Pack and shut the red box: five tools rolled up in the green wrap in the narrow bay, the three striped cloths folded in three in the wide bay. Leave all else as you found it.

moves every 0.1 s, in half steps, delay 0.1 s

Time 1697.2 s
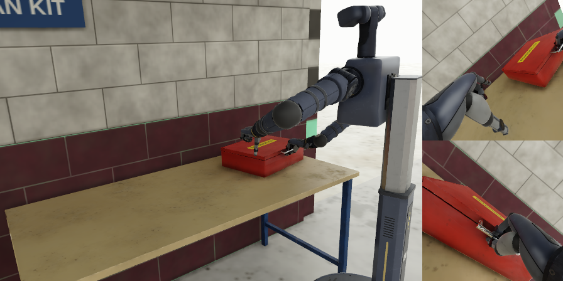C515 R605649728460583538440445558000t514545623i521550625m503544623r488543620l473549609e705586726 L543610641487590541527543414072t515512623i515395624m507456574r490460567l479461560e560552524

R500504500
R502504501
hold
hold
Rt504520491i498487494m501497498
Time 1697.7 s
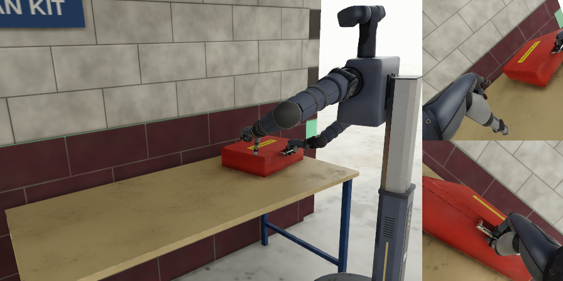C515 R605650728460583538440445558000t514545623i521550625m503544623r488543620l473549609e705586726 L543610641487590541527543414072t515512623i515395624m507456574r490460567l479461560e560552524

R503502499t501507497i499496498m501499499l500499500
R504500498t500499500i501500500m500501500r500501500l500501500
R503500495t500498500i502500500m499502500r500502500l500502500
R505500496t499497500i501502500m499503500r500504500l499503500
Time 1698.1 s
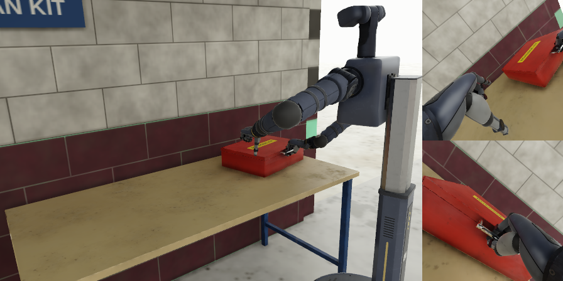C515 R606650728460584538439445558000t514543623i521553626m503545623r488544620l473551610e705586726 L543610641487590541527543414072t515512623i515395624m507456574r490460567l479461560e560552524

R506498494t499496500i500504501m499504500r499505500l500503500
R506494494t500486501i500511500m498515502r499517501l500514499
R506492494m500516502r500513501l500515499
R508492495i500509499m500512501r501509501l501509498
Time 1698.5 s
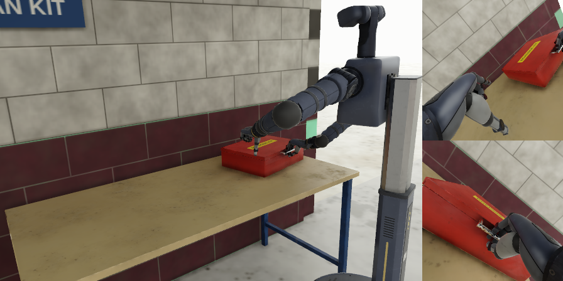C515 R607649727460584538439445558007t514534624i521559627m502554623r487556620l473561610e706586726 L543610641487590541527543414072t515512623i515395624m507456574r490460567l479461560e560552524

R507490497i500504499m501510502r500506501l500504500
R504488498m502509502r500506501
R502488497m502508502
R502486497m502506502
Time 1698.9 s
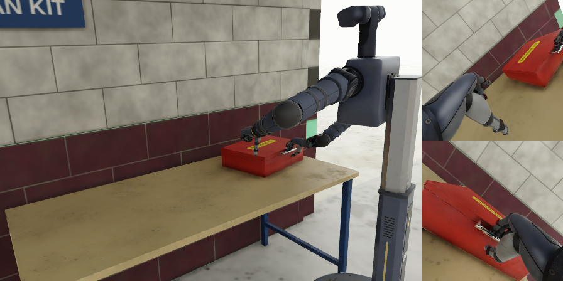C515 R608647726460584538440445558021t514529624i521565625m504564625r487565621l473569609e708586726 L543610641487590542527543414072t515512623i515395624m507456574r490460567l479461560e560552524

R502482497m501504501l499499500e500490507
R506478494m500498499e502488508
R509476493m499496499
R512472491
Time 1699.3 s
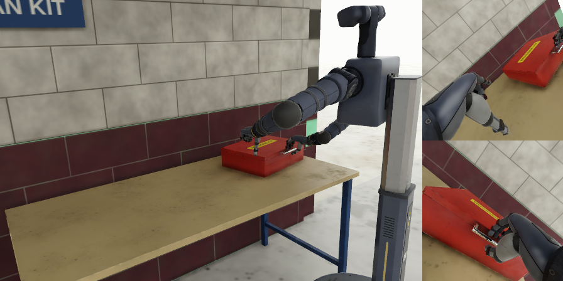C515 R609643725460584538440445558023t514529624i521565625m505568625r488566622l472568609e708584728 L543610641487590541527543414072t515512623i515395624m507456574r490460567l479461560e560552524

R513468487
R514470485
R514470488t501495500i500505500m500505500r500505500l500505500
R518466485t501486500i500514500m500513500r500514500l500513500
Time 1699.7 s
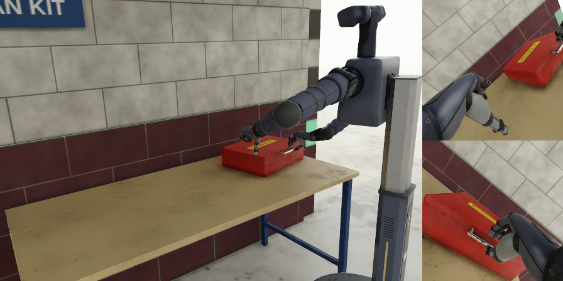C515 R612637722460584538440445558022t514528624i521565625m504566625r488566622l472568609e711582728 L543610641487590541527543414072t515512623i515395624m507456574r490460567l479461560e560552524

R525462482t500479500i500521500m500516500r500521500l499520500
R533464480t500475500i500524500m500520501r500518501l500519498e522482506
R537466480498500499500t500477500i500521500m500525500r500523500l501517495e525480505
R537468480t501483500i500518499m500522500r500518499l501515493e525480505
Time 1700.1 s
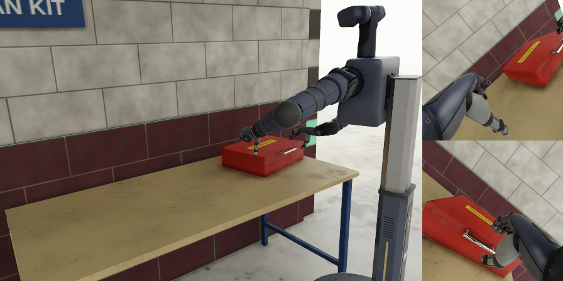C515 R618629718460584538440445558071t515503624i521592626m504587626r487589623l472591609e715579729 L543610641487590542527543414072t515512623i515395624m507456574r490460567l479461560e560552524

R539470481499500497500t500488498m500514499
R535472484499500497500t500494499i500505499r500506499
R530476485
R523482488498502499500
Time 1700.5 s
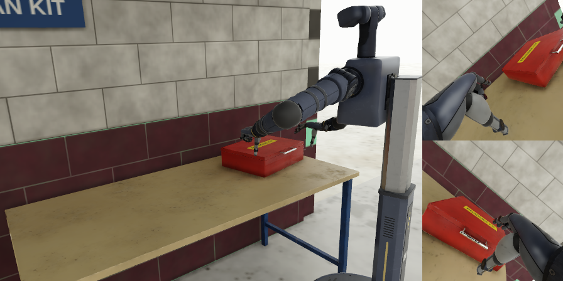C515 R626622714462585537439447558096t515488623i521606624m504606625r487606621l472604602e721574730 L543610641487590541527543414072t515512623i515395624m507456574r490460567l479461560e560552524

R516488493
R507494497
hold
hold
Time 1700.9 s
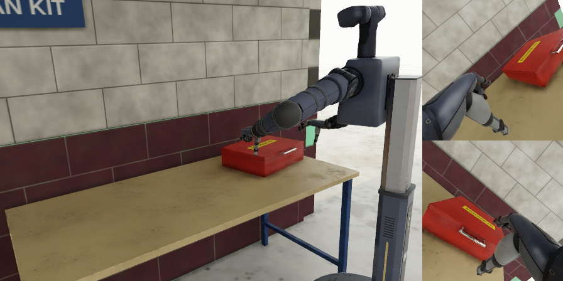C515 R629620713462585537439447559096t515488623i521606624m504606625r487606621l472604602e724573730 L543610641487590541527543414072t515512623i515395624m507456574r490460567l479461560e560552524

hold
hold
hold
hold
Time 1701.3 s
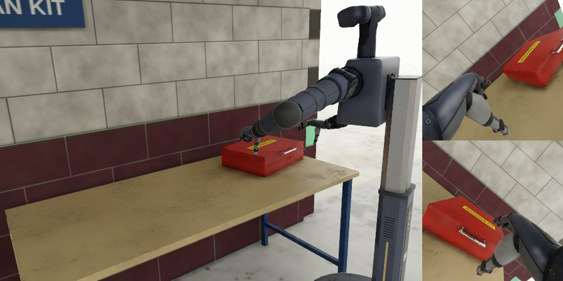C515 R629620713462585537439447559096t515488623i521606624m504606625r487606621l472604602e724573730 L543610641487590541527543414072t515512623i515395624m507456574r490460567l479461560e560552524

hold
hold
hold
hold
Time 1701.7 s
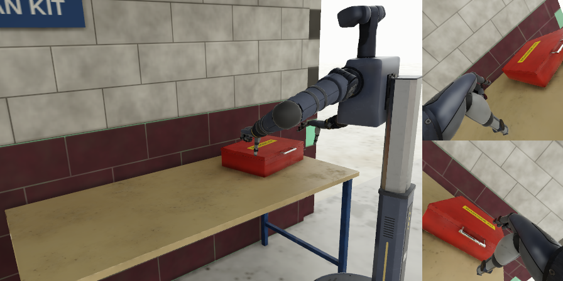C515 R629620713462585537439447559096t515488623i521606624m504606625r487606621l472604602e724573730 L543610641487590541527543414072t515512623i515395624m507456574r490460567l479461560e560552524

done
